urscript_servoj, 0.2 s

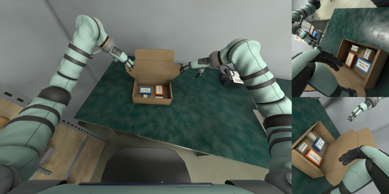R joints 42 55 -13 105 111 -90 -12, 520 -227 986, 25 4 -97, 29 95 11, 71, tips 13 -3 105, 18 81 106, 4 81 105. L joints 64 33 -20 84 121 -120 -26, 552 110 1006, 28 -3 -96, 32 95 7, 53, tips 13 -6 104, 18 -72 105, 3 -72 105. Torso joints 233. Base. Head 0 49. Camera 141 -2 1345, 55 0 -83, 0 -100 0
servoj([0.7382, 0.9591, -0.2205, 1.8359, 1.9296, -1.5766, -0.2140]) # right
rq_move(31) # right
set_thumb([0.013, -0.003, 0.105]) # right
set_index([0.018, 0.081, 0.106]) # right
set_middle([0.004, 0.081, 0.105]) # right
servoj([1.1194, 0.5723, -0.3418, 1.4733, 2.1160, -2.0975, -0.4500]) # left
rq_move(87) # left
set_thumb([0.013, -0.006, 0.104]) # left
set_index([0.018, -0.072, 0.105]) # left
set_middle([0.003, -0.072, 0.105]) # left
set_torso([0.233])
set_base([0.000, 0.000, 0.0000])
set_head([0.0013, 0.8490])

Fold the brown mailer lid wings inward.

servoj([0.8235, 0.9460, -0.2772, 1.7796, 2.0137, -1.6590, -0.3149]) # right
rq_move(30) # right
set_thumb([0.013, -0.002, 0.105]) # right
set_index([0.018, 0.080, 0.106]) # right
set_middle([0.004, 0.080, 0.105]) # right
servoj([1.1616, 0.5628, -0.3702, 1.4321, 2.1545, -2.1381, -0.4847]) # left
rq_move(85) # left
set_index([0.018, -0.073, 0.105]) # left
set_middle([0.003, -0.073, 0.105]) # left
